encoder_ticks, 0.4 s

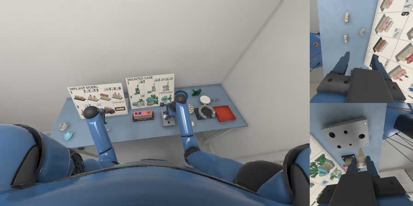R joints -12 11 100 20 -110 98, 473 -59 989, -6 31 -95, -98 -19 0, 30. L joints 29 -4 123 0 -99 73, 416 401 1014, 30 16 -94, 93 17 33, 69. Torso joints 803. Base. Camera 101 4 1717, 56 4 -83, 6 -100 0
1911,2175,3190,2274,796,3168,30,2378,2003,3445,2050,923,2873,69,803,0,0,2048

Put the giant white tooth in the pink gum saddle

1795,2256,3125,2269,820,3281,0,2378,2003,3446,2050,923,2873,69,803,0,0,2048
